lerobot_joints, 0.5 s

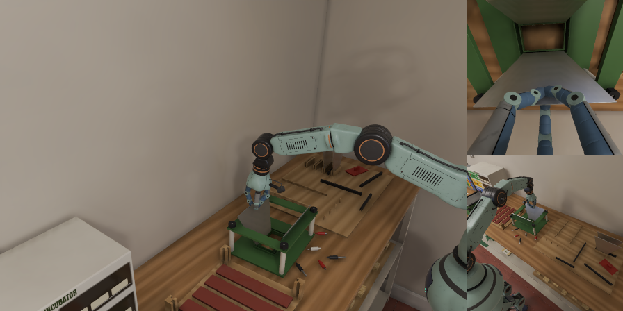R joints -12 59 45 -2 66 -48, 689 145 965, 10 0 -100, 48 87 5, 2, tips 0 -7 146, 7 1 146, -10 6 148. Torso joints 311. Base. Camera 60 1140 1739, 54 -72 -44, -80 -60 2
{"j1.pos": -12.2, "j2.pos": 58.9, "j3.pos": 44.8, "j4.pos": -2.3, "j5.pos": 65.9, "j6.pos": -48.0, "grip.pos": 1, "thumb_x.pos": 0.0, "thumb_y.pos": -7.2, "thumb_z.pos": 145.8, "index_x.pos": 7.2, "index_y.pos": 1.1, "index_z.pos": 145.9, "middle_x.pos": -10.3, "middle_y.pos": 5.9, "middle_z.pos": 148.1, "t1.pos": 310.9, "forward.pos": 0.0, "left.pos": 0.0, "turn_left.pos": 0.0}

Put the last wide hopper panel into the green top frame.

{"j1.pos": -12.3, "j2.pos": 58.7, "j3.pos": 45.8, "j4.pos": -2.3, "j5.pos": 64.7, "j6.pos": -47.9, "grip.pos": 10, "thumb_x.pos": 0.0, "thumb_y.pos": -19.2, "thumb_z.pos": 145.7, "index_x.pos": 16.2, "index_y.pos": 9.2, "index_z.pos": 145.8, "middle_x.pos": -16.3, "middle_y.pos": 9.0, "middle_z.pos": 145.1, "t1.pos": 310.9, "forward.pos": 0.0, "left.pos": 0.0, "turn_left.pos": 0.0}
